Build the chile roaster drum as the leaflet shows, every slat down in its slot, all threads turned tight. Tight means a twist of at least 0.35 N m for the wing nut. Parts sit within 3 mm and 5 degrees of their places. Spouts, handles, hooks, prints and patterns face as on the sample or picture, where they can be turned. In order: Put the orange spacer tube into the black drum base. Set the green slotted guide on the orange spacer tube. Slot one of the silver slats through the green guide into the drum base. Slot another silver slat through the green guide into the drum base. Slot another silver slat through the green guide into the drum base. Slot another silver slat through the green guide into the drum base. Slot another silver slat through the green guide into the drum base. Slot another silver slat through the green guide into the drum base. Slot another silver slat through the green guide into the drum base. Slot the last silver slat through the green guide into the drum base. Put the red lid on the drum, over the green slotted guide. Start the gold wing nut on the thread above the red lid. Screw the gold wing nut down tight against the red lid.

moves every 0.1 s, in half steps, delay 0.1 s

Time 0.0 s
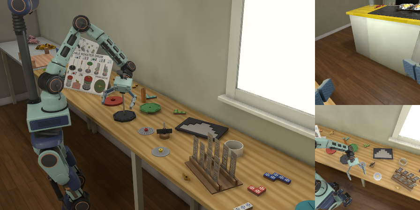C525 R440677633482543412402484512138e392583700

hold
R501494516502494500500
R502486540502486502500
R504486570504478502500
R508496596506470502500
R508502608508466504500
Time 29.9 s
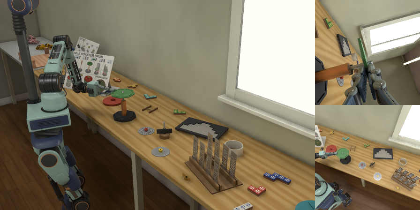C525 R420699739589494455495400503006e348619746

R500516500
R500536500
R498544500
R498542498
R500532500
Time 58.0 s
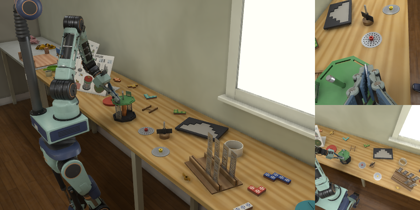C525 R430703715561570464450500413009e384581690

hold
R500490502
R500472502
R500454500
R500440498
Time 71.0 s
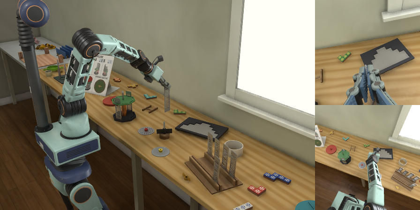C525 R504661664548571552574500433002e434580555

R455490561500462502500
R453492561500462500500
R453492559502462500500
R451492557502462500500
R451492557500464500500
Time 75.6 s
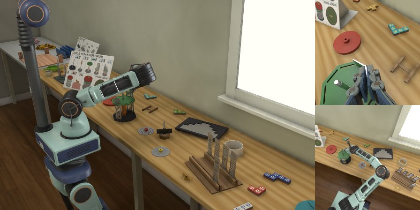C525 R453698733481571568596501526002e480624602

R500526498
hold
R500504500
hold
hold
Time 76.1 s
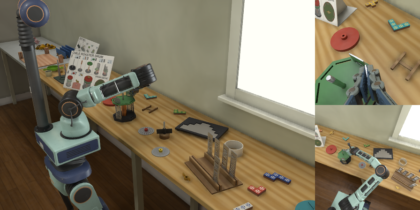C525 R453702732481571568596500526002e480625603

R500502500500500500510
R500502500500500500509
hold
hold
R500484500
R500456500
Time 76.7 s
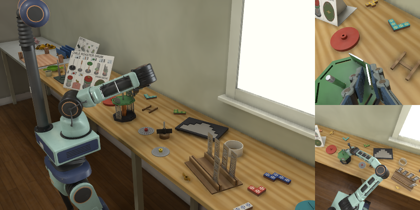C525 R453703732481571568596501526015e480625603

R509442489500506500500
R524446471500514500500
R541460450500524500500
R554476435500534500500
R560488426500538500513
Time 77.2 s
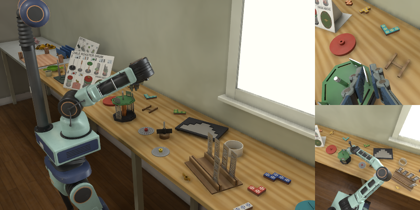C525 R460690724491571570599500512015e473608591

R560492426500536500500
R562494426498538500500e425412476
R560496426498538502500e444442471
R560498424500538502500e477482449
R562498424500540500500
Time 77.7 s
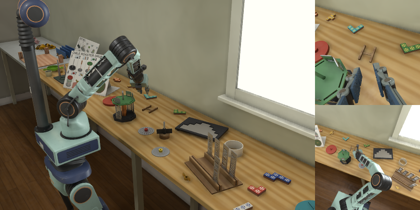C525 R474688706514571569598500480028e459589584

R562498422500540500500
R558496425500538500500
R558498425500540500500
R556498425500540500500
R556500423498538500500e486500465
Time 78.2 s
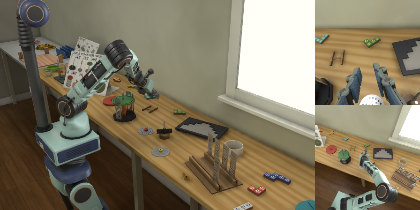C525 R492687682540571559582501443028e455591566

R556498421498538500500
R554500421500538500500
R552500421500538500500
R552500421500538500500
R551500419498538500500e485494487
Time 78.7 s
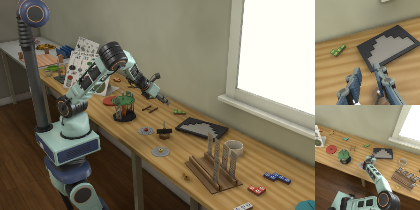C525 R505687662556571543560501420028e452590560

R549500417498540500500e487496489
R547500417498540498500e490494493
R545498419500538498500e492494496
R545500417500538500500e494496496
R545502415498538500500e496498498
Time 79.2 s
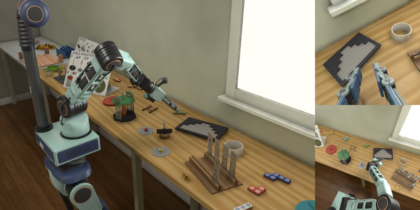C525 R519686640568571520527501404028e448588556

R543500417498538500500e498500500
R541500415500540500500
R539500416500538500500
R539502414500538500500e506506500
R539500414498538500500e512510497
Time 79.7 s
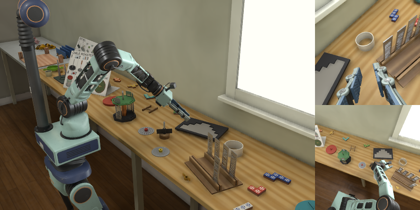C525 R531687614570571491487501401028e447589555

R537502414498540500500e514512499
R535502414500538498500e514512499
R535502414500538498500e514514499
R535502412500538500500e518516499
R535504412500538500500e522520499
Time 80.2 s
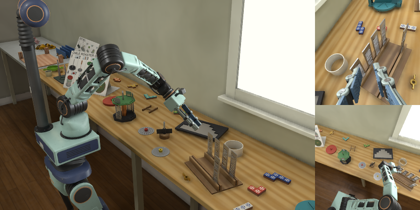C525 R541687590562571467453501412028e451592554

R533502412498540500500e524524499
R531504412498540500500e524528499
R531506414500538500500e524528499
R531506412500536498500e528530496
R531508414498536498500e530534498
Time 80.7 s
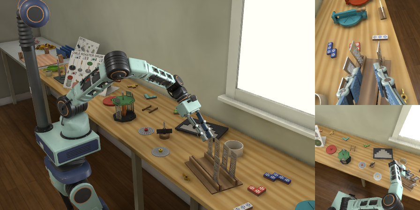C525 R549689568547572448426500433028e456598554

R529512414498536500500e532540500
R528516422500534500500e532542502
R521524441500526498500e528540502
R510540469498514498500e522534501
R504548492
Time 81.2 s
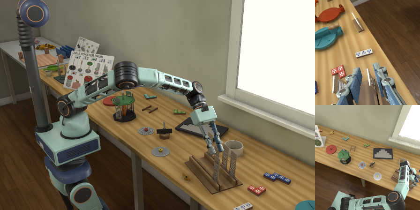C525 R557694545527571436408500461028e466611553

R502546500
R500534500
hold
hold
hold
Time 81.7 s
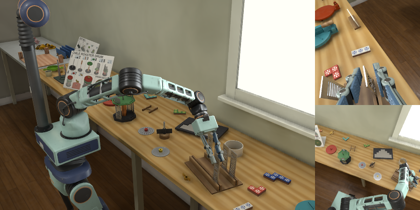C525 R557703545527571435408500461028e468614553

R500500500
hold
R500502502
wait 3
R500500500500500500472
hold
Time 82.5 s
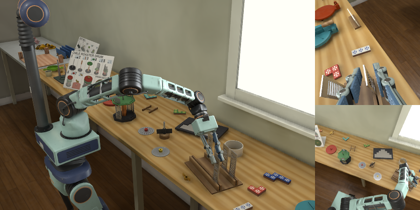C525 R557703545527571435408500461028e468614553

hold
hold
hold
hold
hold
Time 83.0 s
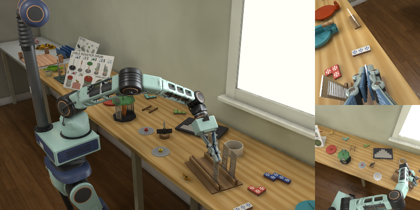C525 R557703545527571435408500461002e468614553

hold
R500486500
R500464500
R498438500
R498414500e476462499
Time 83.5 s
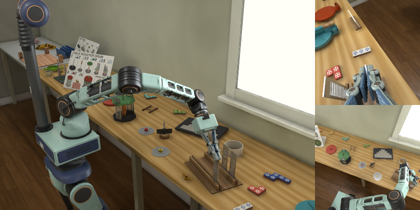C525 R557699545528571435408500461002e467612554

R493416518500494500500
R481438549500484500500
R470456578500474500500
R463468594500468502500
R462476598500468502500e466460508
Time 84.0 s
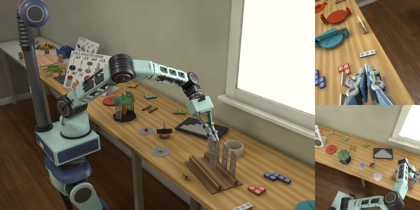C525 R552680558537571440415500448002e456596556

R462480602500466500500e468464508
R460482602500466500500e467464510
R456484603500466502500e469466514
R456484601500466502500e471470512
R456484601502464502500e471472512
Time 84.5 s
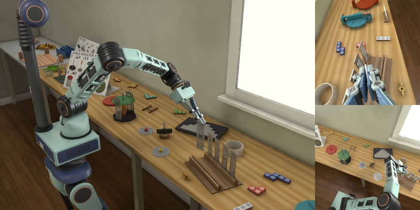C525 R541674586555570455436500423002e448587559

R456484599502464502500e473474512
R454484601500466500500e477478513
R454486599500466500500e481482513
R452488599500464502500e481484511
R450486597500464502500e482486509
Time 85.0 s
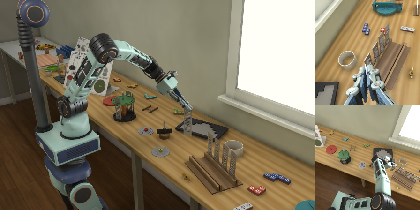C525 R530670611566570473462500407002e443582562

R448486597502464500500e486488509
R446486597502466500500e490490509
R443486595500466500500e495494510
R443488595500466502500e499496510
R441488594502466502500e501498510
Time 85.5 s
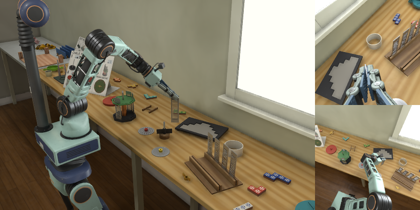C525 R515666638571571496495500400002e439579566

R439488594502464500500e505498510
R437488592500464500500e507500514
R435488592500464500500e511502517
R435490590500466500500e511502519
R435490588500466502500
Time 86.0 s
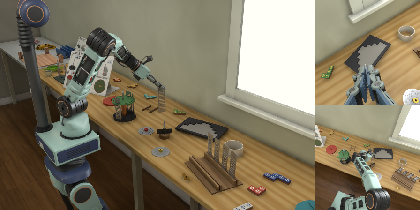C525 R498663664568571519528500404002e440578570

R433490588502466502500
R433490586502466500500
R431490586500466500500
R429490586500466500500e520508535
R429492586502466500500
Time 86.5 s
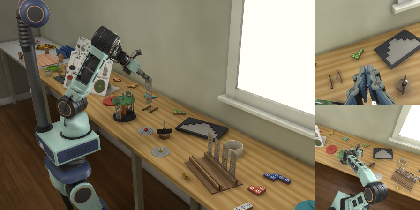C525 R479660688558571540556500417002e443578579

R429494586502466500500
R427494586500466500500
R429500582500466502500e525516547
R430504576500468502500e527520547
R447514559502474500500e521518543
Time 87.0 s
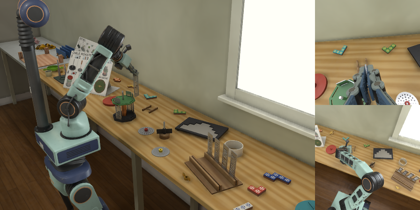C525 R460659712543571556579500439002e448581591

R468532536502484500500e516514533
R487544515e513514523
R496550502e513514519
R500540498
hold
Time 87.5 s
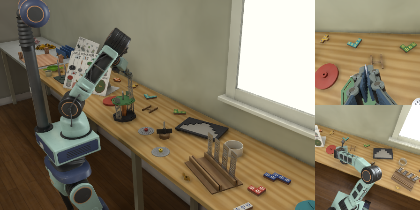C525 R451668721535571562587500450002e453585601

R500504498
hold
hold
R502510500
R500522502
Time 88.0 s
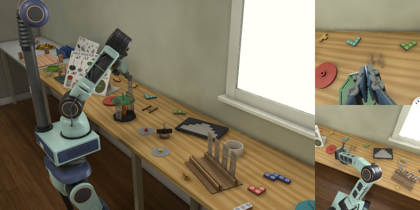C525 R452671720535571561587501450002e453586602

R500536502
R500546500
R500562500
R500576500e536546534
R500582500e540554536
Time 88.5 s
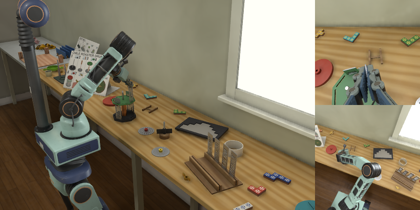C525 R452684721535571561587500450002e457590607

R500574500e534550532
R498556500
R498538498
R500526498
R500522498
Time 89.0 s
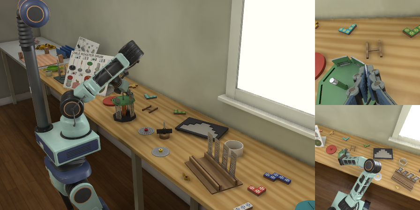C525 R451701721535571561587500450002e466603615

R500514500
R500504500
hold
hold
R500502500500500500510
R500502500500500500509
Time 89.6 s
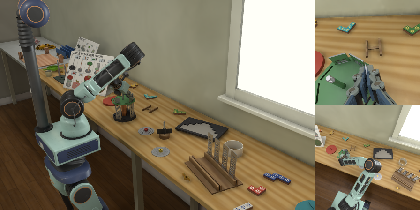C525 R451702721535571562587501450002e466604616

hold
hold
R500484500
R500456500
R509442489500504500500
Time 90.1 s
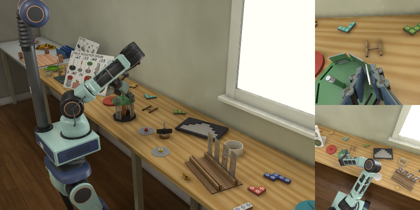C525 R451700721535571561587501450015e465601614

R524444473500514500500
R543458453500524500500e482464461
R557474439500532500500e486472461
R564488430500536500513e486478465
R566492428500538500500e484480471
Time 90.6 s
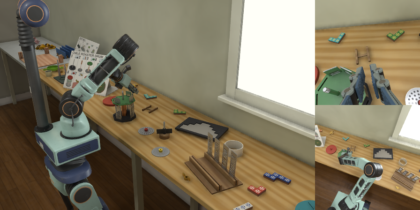C525 R460689711544571555577501437015e460592605

R566492428500540500500e487482475
R564496428498538500500e489486477
R566496430498538500500e491488478
R564496430500538500500e491490480
R564498428500538498500e493492482
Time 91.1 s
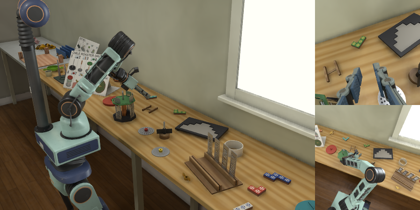C525 R478687691561571536550501413028e457588597

R564498426498538498500e495494484
R564498430498538500500e497496486
R564500430500538500500e497498486
R564500428500538500500e499500486
R562498428500538500500e503502488
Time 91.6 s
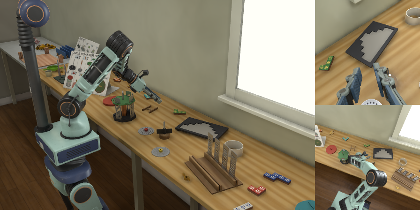C525 R497687669570571509513501401028e455586591

R562498428500538498500e507506490
R562500428498538500500e510508491
R562500428498538500500e510510491
R562502428500538500500e514512491
R562502428500536500500e516516491
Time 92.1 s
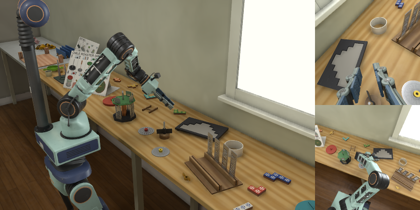C525 R512687651569571486480500402028e457588588

R564500428500536498500e518518493
R562502428500538498500e520520495
R562502428500538500500e522524497
R562502428498538500500e524526497
R562502428498538498500e526530499
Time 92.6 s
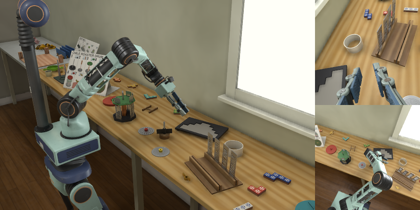C525 R531687629558571461444500417028e464594586

R562504430500536498500
R562506430500536500500
R562506428500538500500
R562508430500536498500
R558512435500534498500e532552506
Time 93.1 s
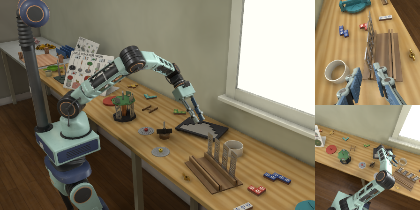C525 R546689612542571444420499440028e470602586

R553518439498532498500e533558508
R541530452498524498500
R521542477500512498500
R506546494
R502544500
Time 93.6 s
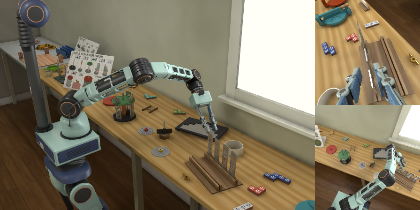C525 R558696598526571435408499462028e478616588

R500534500
R500516500
hold
hold
R500500500500500500472
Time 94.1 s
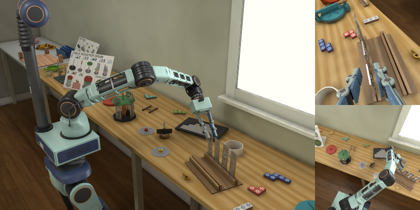C525 R558703598527571435408500461028e479619589

hold
hold
hold
hold
hold
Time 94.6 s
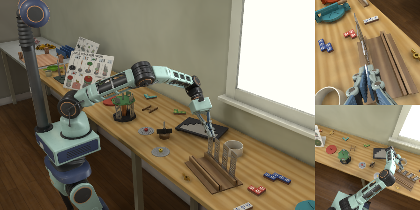C525 R558703597527571435408500461002e479619589

hold
hold
R500496500
R500476500
R500452500
R498424500
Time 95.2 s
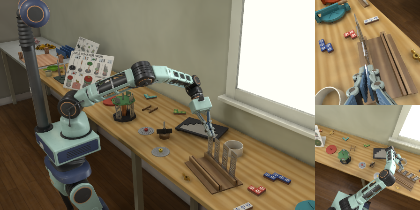C525 R558701598527571435408500461002e478618589

R494410504500498500500
R475422525500492500500
R455444547498484500500e472450494
R437460562498478500500
R428470568500476502500
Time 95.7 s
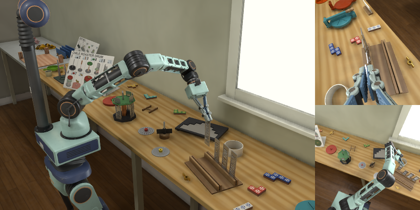C525 R553681603532571437411500455002e472605587

R424476572500476502500
R424478576500474502500e464460506
R424480578500474502500e466464508
R424482574500474502500e469466512
R422482577500474502500e469466514
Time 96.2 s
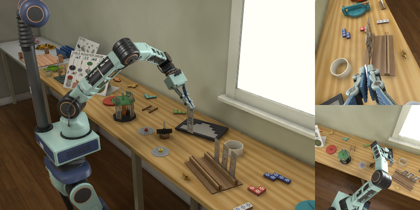C525 R533674623546571446425500434002e461592588

R422482577500474500500e469470516
R424482574500474500500e471474518
R424482576500474502500e473478518
R424484576500474502500e475482519
R424484576500472502500e475484521
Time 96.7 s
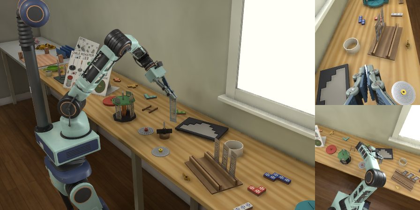C525 R510668646560571461446500416002e452583595

R422484577500472500500e477484523
R422484577500474500500e482488527
R424486576500474502500e484490529
R424486574500472502500e484492529
R422486577502472500500e486496531
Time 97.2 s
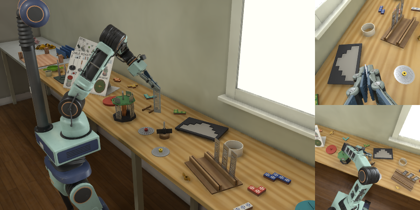C525 R489664667567571478470499405002e446580602

R422486575502474500500e488500535
R424486576500474500500e488500537
R424488576500472502500e488502541
R424490576500472502500e488504541
R422490577500472500500e489508545
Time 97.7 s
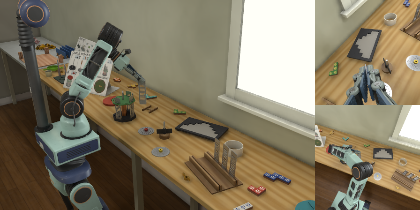C525 R470661686570571494492500400002e443580611

R422490577500472500500e489510547
R422494577500472500500e487510547
R426500572502474500500e487512547
R432506564502476500500e489516545
R456524543500484500500
